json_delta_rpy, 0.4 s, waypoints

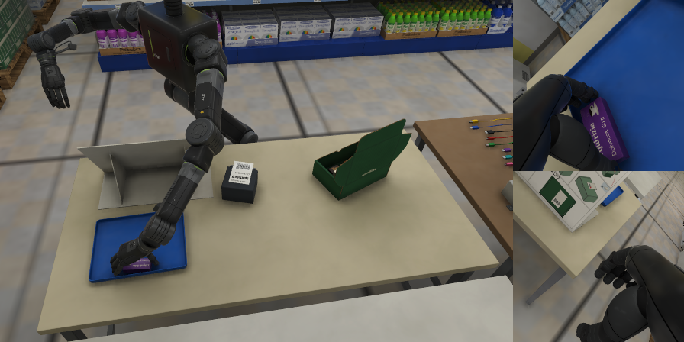R 402 -242 986, 0 0 -100, 34 94 0, 64, tips 15 7 124, 21 86 125, 4 87 125, -12 87 121, -28 88 109. L 554 479 800, 0 0 -100, -76 65 0, 96, tips 15 12 123, 21 -104 125, 4 -106 126, -13 -107 122, -27 -101 104. Base. Camera 728 1172 1843, -50 -50 -71, -72 69 2

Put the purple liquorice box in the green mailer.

{"right": {"position": {"x": 0.0, "y": 0.3, "z": 0.1}, "rotation": {"roll": 0.0, "pitch": -0.1, "yaw": 0.0}, "thumb": {"thumb_x": 0.1, "thumb_y": -0.7, "thumb_z": 0.0}, "index": {"index_x": 0.0, "index_y": 0.2, "index_z": 0.0}, "middle": {"middle_x": 0.0, "middle_y": 0.2, "middle_z": 0.0}, "ring": {"ring_x": -0.5, "ring_y": 0.3, "ring_z": 0.5}}, "left": {"position": {"x": 0.0, "y": 0.4, "z": 0.5}, "rotation": {"roll": 0.0, "pitch": -0.1, "yaw": 0.0}, "grip": 0.85, "thumb": {"thumb_x": 0.0, "thumb_y": -11.3, "thumb_z": 1.1}, "index": {"index_x": 0.0, "index_y": 11.4, "index_z": 0.2}, "middle": {"middle_x": 0.0, "middle_y": 11.6, "middle_z": 0.0}, "ring": {"ring_x": 0.0, "ring_y": 11.8, "ring_z": 0.0}, "little": {"little_x": -1.0, "little_y": 5.0, "little_z": 3.0}}, "base": {"forward": 0.0, "left": -0.1, "turn_left": 0.0}}
